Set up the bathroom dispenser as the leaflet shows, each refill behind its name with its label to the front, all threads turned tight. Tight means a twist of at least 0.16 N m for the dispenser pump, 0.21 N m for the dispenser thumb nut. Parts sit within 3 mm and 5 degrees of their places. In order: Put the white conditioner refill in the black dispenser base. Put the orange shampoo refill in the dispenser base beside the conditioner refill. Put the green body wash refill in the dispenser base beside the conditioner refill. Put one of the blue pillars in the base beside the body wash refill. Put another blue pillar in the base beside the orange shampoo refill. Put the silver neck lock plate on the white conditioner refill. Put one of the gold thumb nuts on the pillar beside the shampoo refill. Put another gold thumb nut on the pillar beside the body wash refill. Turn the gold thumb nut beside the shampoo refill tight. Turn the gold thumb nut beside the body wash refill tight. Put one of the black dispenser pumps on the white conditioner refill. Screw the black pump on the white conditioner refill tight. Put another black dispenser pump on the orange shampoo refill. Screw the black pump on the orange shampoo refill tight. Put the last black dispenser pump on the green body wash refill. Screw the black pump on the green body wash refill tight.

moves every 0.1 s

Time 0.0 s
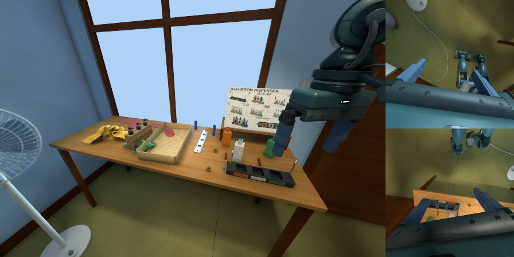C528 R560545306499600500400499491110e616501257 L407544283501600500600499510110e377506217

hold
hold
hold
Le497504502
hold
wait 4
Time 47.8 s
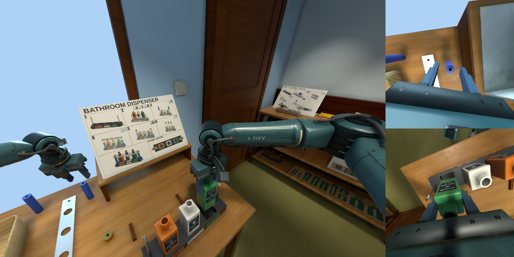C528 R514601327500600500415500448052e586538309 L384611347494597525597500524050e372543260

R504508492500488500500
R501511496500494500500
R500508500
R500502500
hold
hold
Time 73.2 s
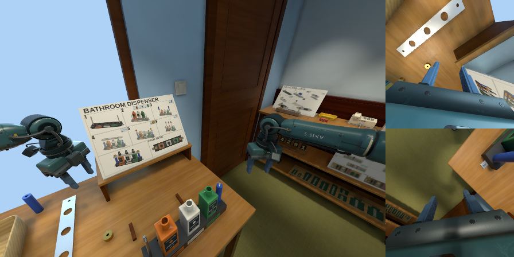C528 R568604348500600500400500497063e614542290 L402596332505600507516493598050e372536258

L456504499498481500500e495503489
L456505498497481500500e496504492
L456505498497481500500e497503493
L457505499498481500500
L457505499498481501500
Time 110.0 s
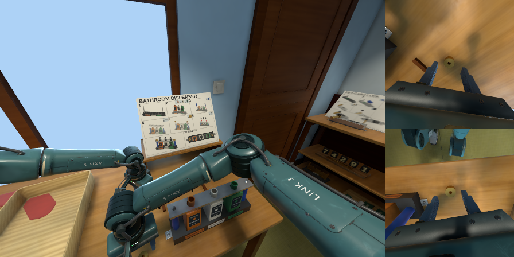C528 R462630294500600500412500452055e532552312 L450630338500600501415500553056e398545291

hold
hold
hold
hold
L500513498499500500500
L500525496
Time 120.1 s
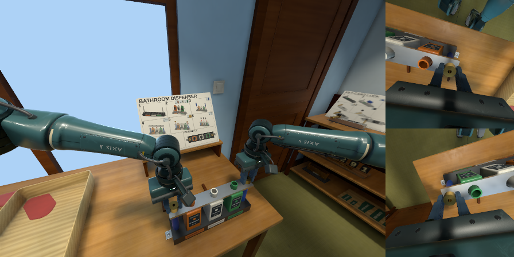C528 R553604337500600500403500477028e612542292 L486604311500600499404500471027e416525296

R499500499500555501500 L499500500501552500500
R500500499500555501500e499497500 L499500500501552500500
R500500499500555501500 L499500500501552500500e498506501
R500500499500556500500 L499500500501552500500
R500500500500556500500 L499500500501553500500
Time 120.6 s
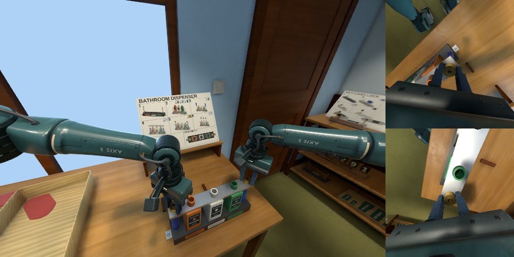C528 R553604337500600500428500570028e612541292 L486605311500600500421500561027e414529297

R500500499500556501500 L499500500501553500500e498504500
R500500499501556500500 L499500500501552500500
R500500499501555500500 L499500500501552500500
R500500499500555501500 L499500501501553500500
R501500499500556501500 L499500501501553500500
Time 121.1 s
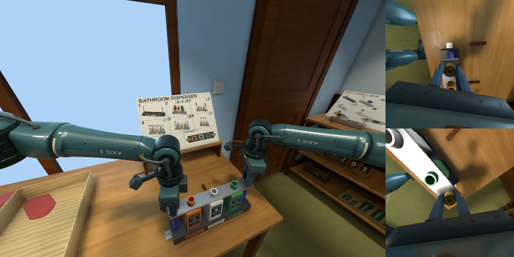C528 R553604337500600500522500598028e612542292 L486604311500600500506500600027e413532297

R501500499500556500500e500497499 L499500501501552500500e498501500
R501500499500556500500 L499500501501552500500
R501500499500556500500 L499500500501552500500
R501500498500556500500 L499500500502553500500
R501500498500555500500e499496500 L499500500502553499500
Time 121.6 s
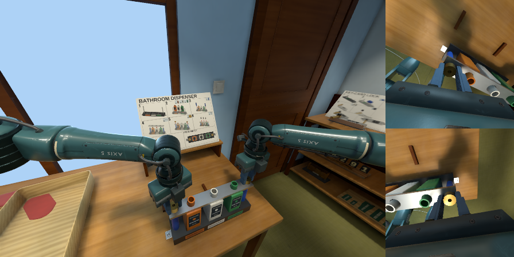C528 R553604337500600500595500532028e612541291 L486604311499600500585501552027e413534297

R500500498500555500500 L499500500501552499500
R500500499500556500500 L499500500501552500500e499502500
R500500499500556500500 L499500500501552500500
R500500499500555500500 L499500500501553500500
R500500499500555500500 L499500500501553500500
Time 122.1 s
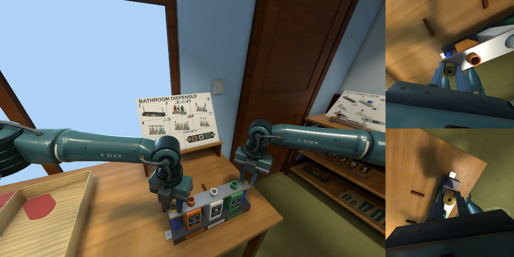C528 R553604337500600500577500436028e612540292 L486605311500600500591500460027e412537298

R500500499500556500500 L499500500500552500500e499502500
R500500499500556500500 L499500500500549500500
R500500499500556501500 L499500500501531500500
R500500498500552501510 L499501500500512500510
R500500498500533500509 L499501500500502500509
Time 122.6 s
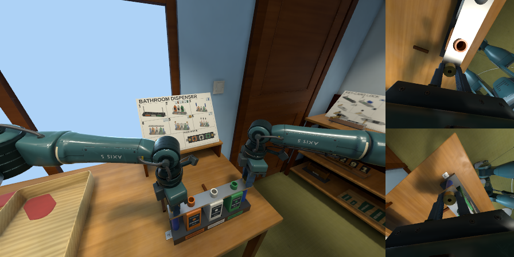C528 R553605337500600499488499401034e612541292 L486605311500600500547500412028e412538298

R500500500
R500500501500502500500
R500500500500496500500e499496500 L500500500500496500500
R500500500500477500500 L500499500500478500500
R500500500500457500500 L500499500500458500500e499493499
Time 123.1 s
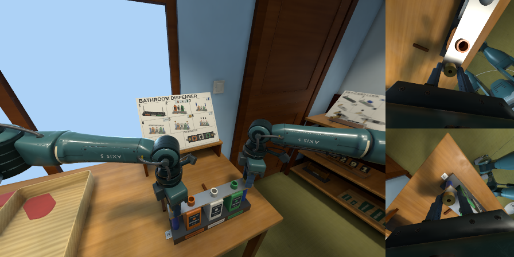C528 R553604337500600499490499400037e612539292 L486604311500600500558500418036e412538298

R501500500500447500500 L500499500500448500500
R500500500500445500500 L501500500499447500500
R500500500500444500500 L500501500499447500500
R499500501500444500500 L500500500500447500500
R500500500500444500500e501499499 L500500500500447500500
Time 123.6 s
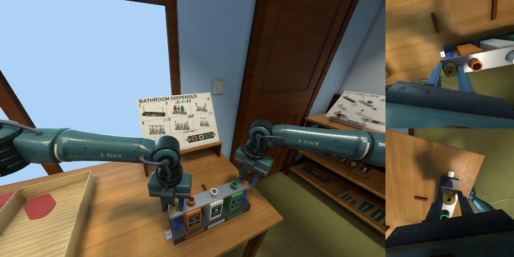C528 R553604337500600500578500438037e612541292 L486605311500600501600500501036e413536298

R500500500500444500500 L500500500499447500500
R500500500500445499500 L500500500499447500500e500493499
R500500500500445499500 L500500500500447500500
R500500500500444500500 L500500500500447500500
R500500500500444500500e501499499 L500500500499447500500
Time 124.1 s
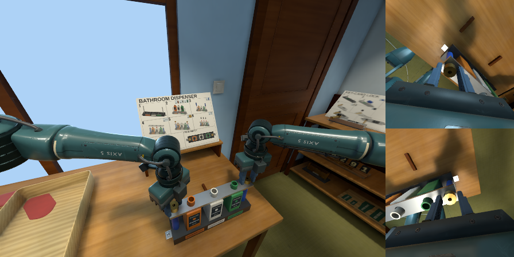C528 R553604337500600500594500535037e612541292 L486605311499600500555500583036e413533297

R500500500500444500500 L500500500499446500500
R500499500500445500500 L500500500500446500500
R500500500500445499500 L501500500500447500500
R500500500500444499500 L501500500500447500500e502492499
R500500500499444499500 L500500500499447500500
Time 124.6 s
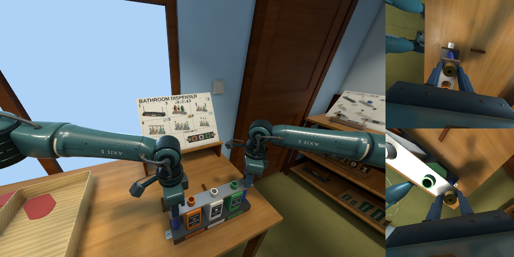C528 R553604337500600501519499598037e612542292 L486605311499600500461500592036e414531297

R500500500499445500500e500499500 L500499499499447500500
R500500500500445500500 L500500500500447500500
R500500500500444500500 L500500500500447500500
R500500500500444500500 L500500500499447500500
R500500500500444500500e501499499 L500500500499447500500
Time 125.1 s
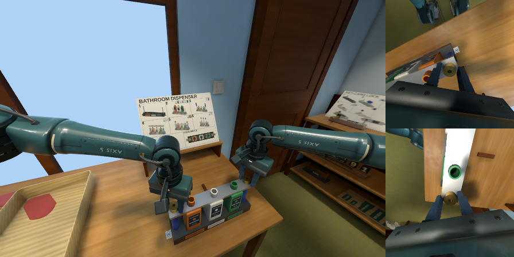C528 R553604337500600500426499568037e613543291 L486605311500600499402500519036e415528297

R500500500500445499500 L500500500499447500500
R500500500500445499500 L500500500500447500500e504490498
R500500500499444499500 L501500500500447500500
R500500500499448500500 L501500499499446500500
R500500500500467500500 L500499500499446500500
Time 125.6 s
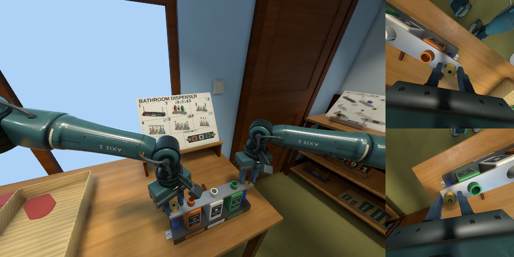C528 R553604337500600500403500474037e613543292 L486605311501600500429500429036e416523296

L499500500499450500500
R500500500 L500500500499469500500
R499500500500500500500 L500500500500489500500
L500500500500498500500
R500500500500500500464 L500500500500500500464
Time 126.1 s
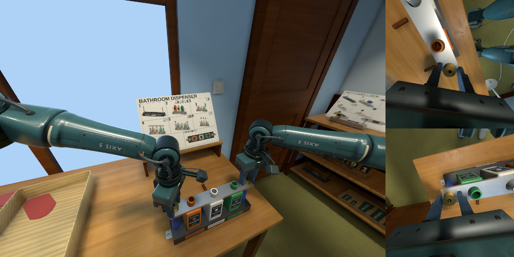C528 R553604337500600500407500464037e613543291 L486605311501600500470500405036e417521295

hold
hold
hold
hold
hold
R500500500500523500500e500497500 L500500500500522500500
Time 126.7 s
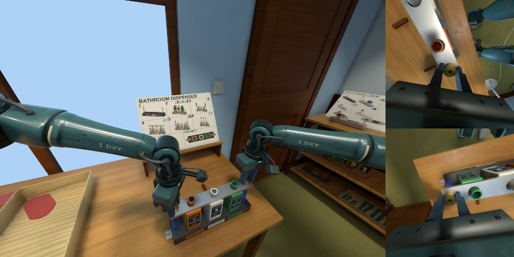C528 R553604337500600500407500464028e613543291 L486605311501600500470500405028e417521295

R500500500500546500500 L500500500501544500500
R500500500500555501500 L500500500501552500500
R500500500500555501500e500498500 L500500500501553500500e499507501
R500500500500555500500 L500500500501553500500
R500500500500556500500 L500500501501553500500
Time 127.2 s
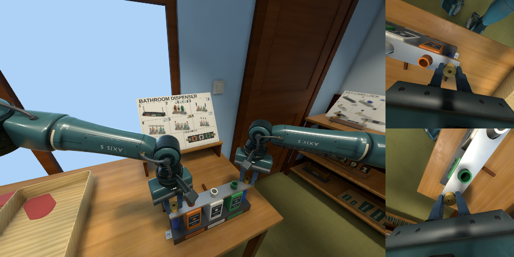C528 R553604337500600500415500553028e612542292 L486605311500600499407499464028e416525296

R501500500501556500500 L500500501501553499500
R501500500501556500500e501498499 L500500501501553499500e498506501
R501500499501556500500 L500501501502553499500
R501500499501556501500 L500501501502553499500
R501500499500555501500 L500501501501554499500
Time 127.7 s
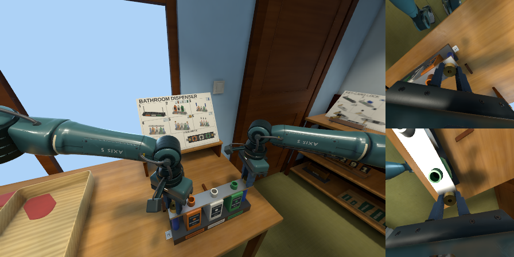C528 R553605337500600500502500600028e612542292 L486605311499600499418500557028e415529297

R501500499500555500500e501498499 L500501500501553499500
R501500498500556500500 L500501500501553499500
R501500498500556500500 L500501500501553500500e498503500
R501500498500556500500 L500501500501554500500
R501500498499555500500e500497500 L500501500501554500500
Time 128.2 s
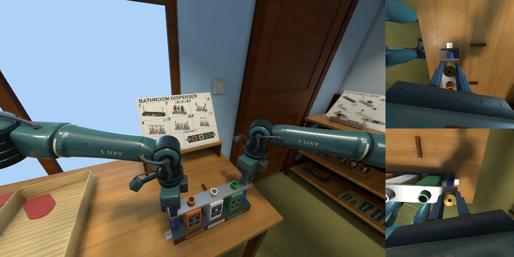C528 R553604337500600501586500551028e612542291 L486605311499600500501500600028e414532297

R501500498499555500500 L500501500501553500500
R501500498500556500500 L500501500501553500500
R500500498500556500500 L500501500501553500500
R500500498500556500500e499496500 L500501500501553500500
R500500498500555501500 L500501500501553500500e500502500
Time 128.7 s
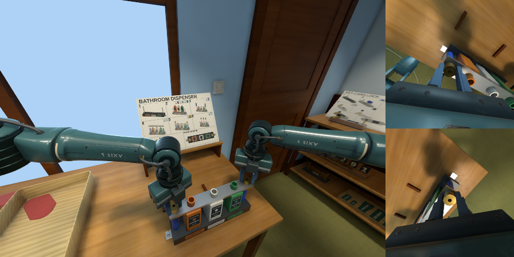C528 R553605337501600500588500453028e612541292 L486605311499600500584500555028e413535298

R500500498500555501500 L500501500501553500500
R500500498500555501500 L500501500501553499500
R499500498500556501500 L499501500501553499500
R499500498500556501500 L499501500501554500500
R499500498500552501500 L499501500501554500500e500503500
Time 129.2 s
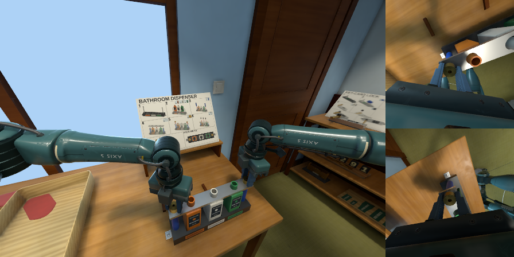C528 R553605337500600500506500400028e612541292 L486605311500600500592500461028e412537298

R499500498500533501500 L499501500500553500500
R499500499500512501510 L499501500500549500510
R499500499500502500509 L499501500501531500508
L499501500500512500500
L500500500
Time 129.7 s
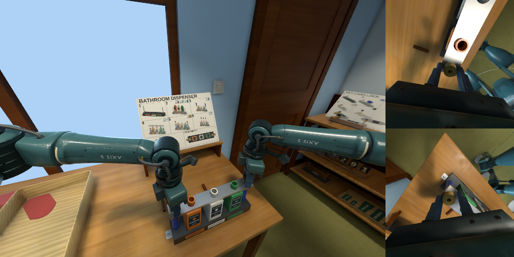C528 R553605337500600500477500403037e612541292 L486605311500600500548500412036e412538298

R500500500500496500500 L500500500500496500500
R500500500500477500500e501498499 L500500500500478500500e499494499
R500500500500457500500 L500500500500459500500
R500500500500447500500 L501499500500449500500
R501501500500445500500 L500500500499447500500
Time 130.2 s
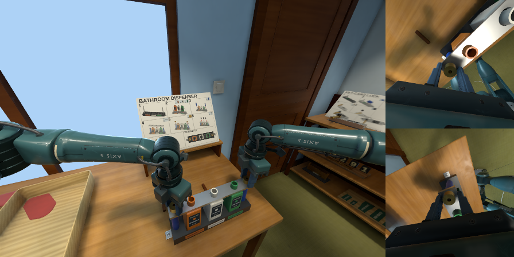C528 R553604337500600500528500404037e612541292 L486605311500600501584500446036e412536298

R500500500500444500500e500500500 L500500500499446500500
R500500500500444499500 L500500500500447500500
R500500500500444499500 L500500500500447500500
R500501500499444500500 L500500500499447500500
R500500500499445500500e500499500 L500500500499447500500e500493499
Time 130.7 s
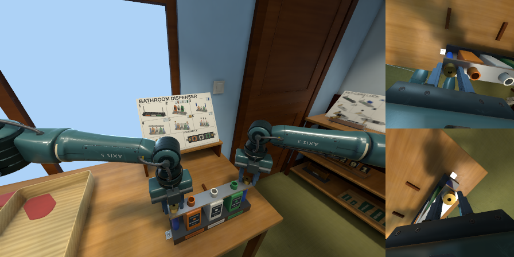C528 R553605337500600500597500475037e612542292 L486605311499600500592500540036e413536298

R500500500500445500500 L500500500500447500500
R500499500500444500500 L500499499500447500500
R500500500500444500500 L500500499500447500500
R500500500500445500500e501499499 L500500500500446500500
R500500500500445499500 L501500500499447500500
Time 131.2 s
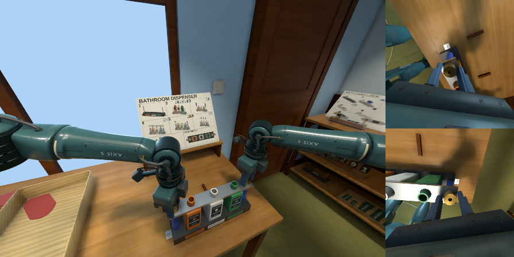C528 R553605337500600500572500569037e612542292 L486605311499600500518500598036e414533297

R500500500500444499500 L501500500499447499500
R500500500500444500500 L500500500500447500500e501493499
R500500500500445500500 L499500500500447500500
R500500500500445500500 L500500500499447500500
R500500500499444500500e501498499 L500500500499446500500
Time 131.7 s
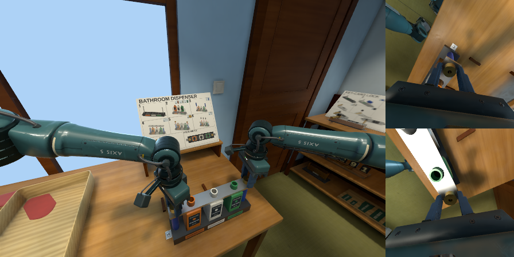C528 R553605337500600501479499598037e613543292 L486605311500600500429500570036e414530297

R500500500499444499500 L500500500499446500500
R500500500500445499500 L501500500500447500500e503491499
R500500500500445500500 L500500500500447500500
R500500500500444500500 L500500500499447500500
R500500500500444500500 L500500500499447500500
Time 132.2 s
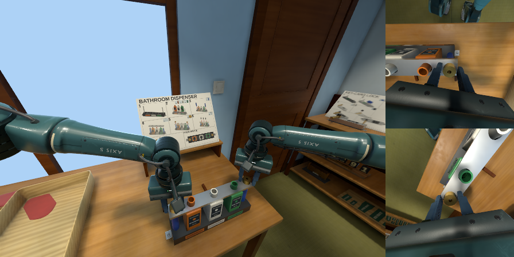C528 R553605337500600500406500533037e613543291 L486605311500600499402500480036e415527296

R500500500500445499500 L501499500499447500500
R500500500500448499500e499498501 L501500500499447500500e504490498
R500500500499467500500 L500500500499447500500
R500500500500488500500 L500500500500450500500
R500500500500498500500 L500500500500468500500
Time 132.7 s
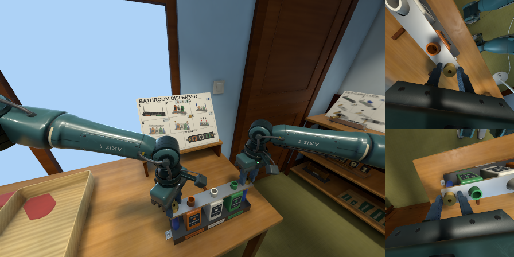C528 R553605337500600500407500464037e613542291 L486605311501600500460500408036e417522295

L500500500
hold
R500500500500500500463 L500500500500500500464
hold
hold
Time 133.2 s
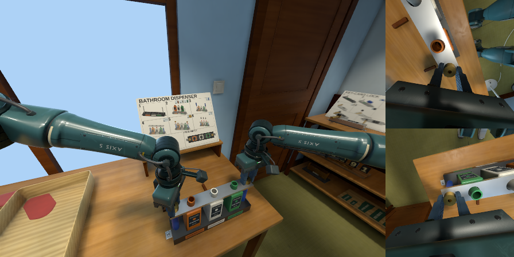C528 R553605337500600500407500464028e613542291 L486605311501600500470500404029e417522295

hold
hold
hold
R500500500500523500500 L500500500500522500500
R500500500500546500500 L500500500500544500500
R500501500500555500500 L500500500501553500500
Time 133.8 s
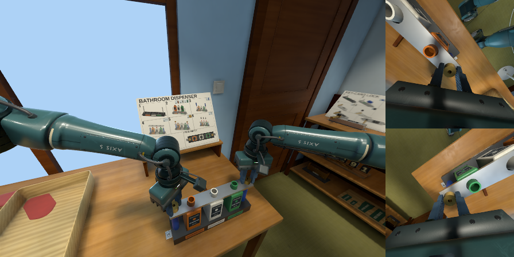C528 R553605337500600500400500506028e613543291 L486605311501600499435500424028e416523296

R500501500500555500500e500498500 L500500500501553500500
R500501500500556500500 L500500500501553500500
R500501500501556500500 L500500501501553500500e498505501
R501501500501556500500 L500500501501553500500
R501501500501556501500 L500500501501553500500
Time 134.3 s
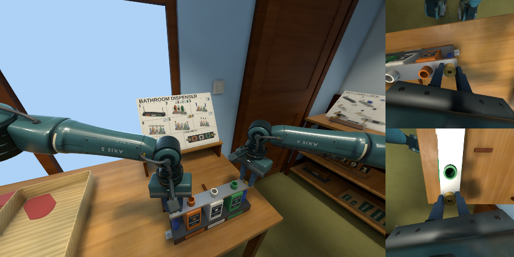C528 R553605337500600500453500588028e612542292 L486605311499600499401500511028e415528297

R501501499501556501500e500497499 L500500501501553499500
R501501499500556501500 L500500501501554499500e497505500
R501501499500556501500 L500500501501554499500
R501501499500555500500 L500500501501553499500
R501501498500556500500 L500500501501553499500
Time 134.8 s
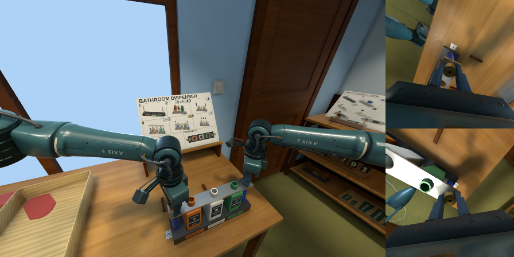C528 R553605337500600500550500586028e612541292 L486605311499600499454500589028e414531297

R501501498501556500500 L500500501501553499500e498504500
R501501498500556500500 L500500501501553499500
R501501498500555500500 L500500501501554499500
R501501498500555500500e501498499 L500500500501554500500
R501501497500556500500 L500500500501553500500
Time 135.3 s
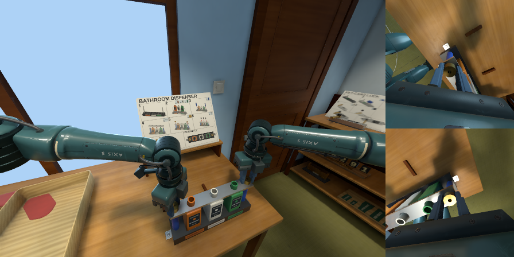C528 R553605337500600500600500502028e612541292 L486605311499600500548501587028e413534297

R500501497500556500500 L500500500501553500500
R500501497500556500500 L500500500501553499500e497502499
R500501497500555501500e499498500 L500501500501553499500
R500501497500555501500 L500501500501553499500
R499501498500556501500 L500501500501554499500
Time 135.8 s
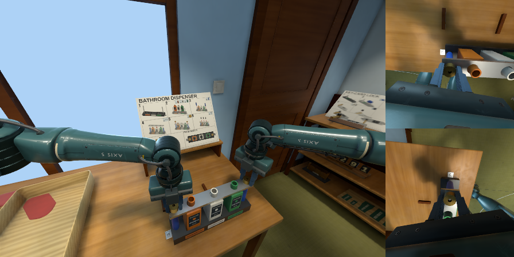C528 R553605337500600500554500416028e612540292 L486605311500600500600500509028e413535298

R499501498500556501500 L500501500501554500500
R499501498500555501500 L499501500501553500500e499502500
R499501498500552501500 L499501500501553499500
R499501498500533501500 L499501500501553500500
R499501499500512501510 L499501500500550500510
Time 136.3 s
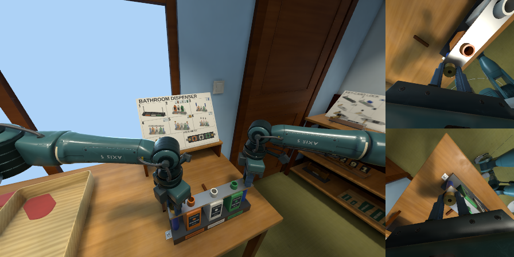C528 R553605337500600500477500403027e612541292 L486605311500600500563500423028e412538298

R499501499500502501509 L499501500500532500508
hold
hold
R500499500500496500500 L500500500500496500500
R500499500500477500500e500497500 L500500500500478500500e502496500
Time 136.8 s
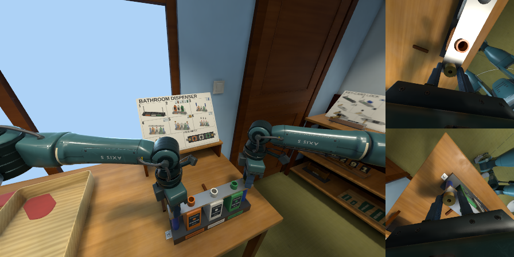C528 R553605337500600499482499402036e612541292 L486606311501600500552500415036e412539298

R500500500500457500500 L500500500500459500500
R500500500500447500500 L500499499499449500500
R500500500500445500500 L500499500499447500500
R500500500500444500500e500499500 L500500501500447500500e503495500
R500500500500444500500 L500500500500447500500
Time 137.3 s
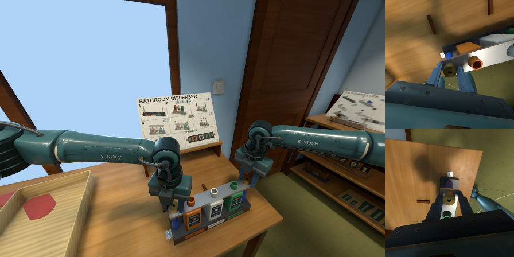C528 R553605337500600500571500430037e612541292 L486605311500600501600500491036e412537298

R500500500500444500500 L500500499499447500500
R500500500500445499500 L500500500499447500500
R500500500500445499500 L500500500499447500500e503494500
R500500500500444500500 L500500500499447500500
R500500500500444500500e501499499 L500500500500447500500
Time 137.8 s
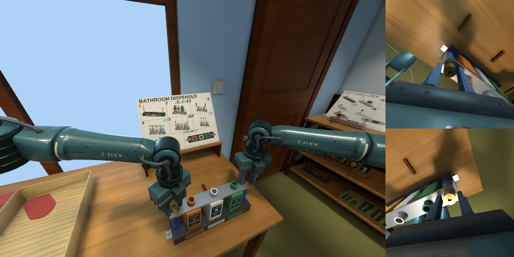C528 R553605337500600500597500524037e612542292 L486605311499600500563500578036e413534298

R500500500500445500500 L500500500500447500500
R500500500500445500500 L500500500500447500500
R500500500500445500500 L500500500499446500500
R500500500500444500500e501499499 L501500500499446500500
R500500500500444499500 L501500500500447500500
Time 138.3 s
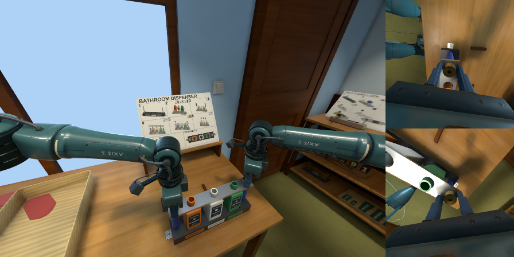C528 R553605336500600500531500595037e613542291 L486605311499600500470500596036e414533297

R500500500500445499500 L500500499500447500500e502492499
R500500500500445500500 L500500499499447500500
R500500500499444500500 L500500500499447500500
R500500500499444499500 L500500500500447500500
R499500500500445499500e500498500 L500500500500447500500
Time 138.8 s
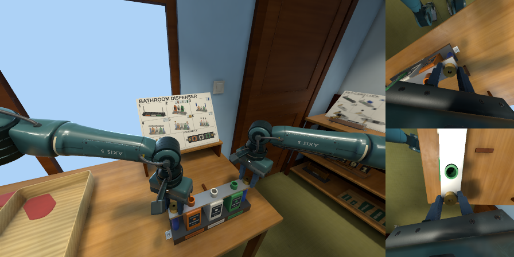C528 R553605337500600500435500576037e612543292 L486605311500600500404500529036e414530297

R500500500500445500500 L500500500499447500500e501491498
R500500500500445500500 L500500500499447500500
R500500500500445500500 L500499500499447500500
R500500500500444499500 L501500500500447500500
R500500500499448499500 L500500500500447500500
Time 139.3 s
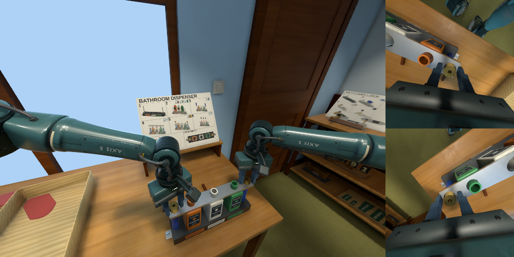C528 R553605337500600500401500485037e613543291 L486605311500600500422500437036e416525296

R500500500499467500500e500498500 L500500500499447500500
R500500500500488500500 L500500500499451500500
L500500500499469500500
L501500500500488500500
hold
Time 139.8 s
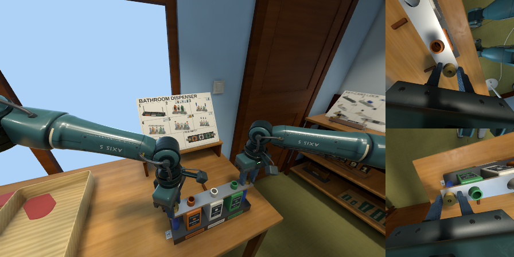C528 R553605337500600500406500466036e613542291 L486605311501600500469500405036e417523296

R500500500500500500464 L500500500500500500464
hold
hold
hold
hold
hold
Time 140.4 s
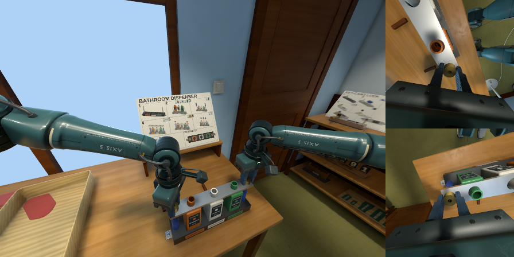C528 R553605337500600500406500466028e612542291 L486605311501600500469500405028e416523296

R499500500500523500500 L500500500500522500500
R499500500500545500500 L500500500500544500500e498505501
R500500500500554501500 L500500500501553500500
R500500500501555501500 L500500500501553500500
R500500500500556500500e500497500 L500500501501553500500
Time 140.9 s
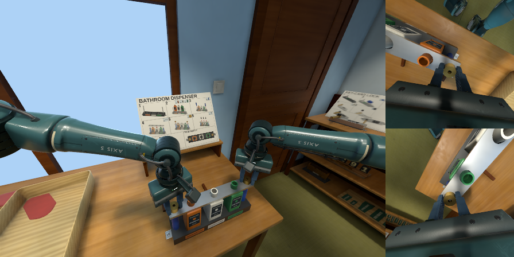C528 R553605337500600500411500546028e613543291 L486605311500600499410500456028e416526296

R500500500500556500500 L500500501501553500500
R501500500500555500500 L500500501501553499500
R501500500500555500500 L500500501501553499500
R501500500501556501500e501498499 L500500501501553499500e498504500
R501500499501556501500 L500500501501553499500
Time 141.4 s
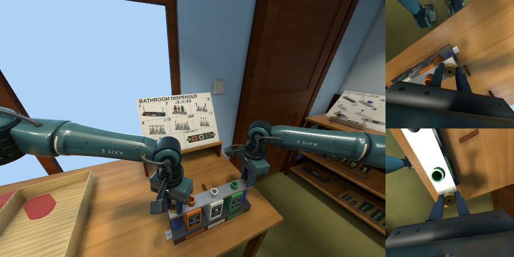C528 R553605337500600500493500600028e612542292 L486605311499600499413500549028e415530297

R501501499501555500500 L500500501501553499500
R501501499500555500500 L500500501501553499500
R501501498500556500500e501498499 L501500501501553499500
R501501498501556500500 L501500501501553499500
R501501498501555500500 L501500500501554499500e499503500
